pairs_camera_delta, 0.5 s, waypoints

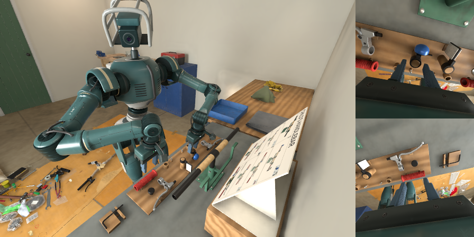R -113 188 647, -14 80 59, -65 37 -66, 44. L 82 166 894, -13 80 58, -64 38 -67, 44. Base. Camera 656, 0 -87 -49

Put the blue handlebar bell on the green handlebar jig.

R: position x=+0 y=+0 z=+0 rotation rx=+0.1 ry=+0.3 rz=-0.5 | L: position x=+0 y=+7 z=+4 rotation rx=+0.0 ry=+0.5 rz=+0.2 grip=-40 | base forward=+0 left=+0 turn_left=+0.0
